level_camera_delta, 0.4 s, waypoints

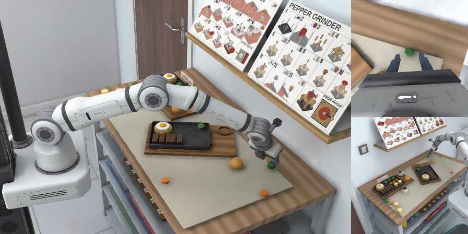R 361 1048 1292, 34 86 37, 74 0 -67, 51. Base. Camera 1968, 0 55 83, 100 0 0

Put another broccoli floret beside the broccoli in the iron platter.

R513535515500500501478 B500500500
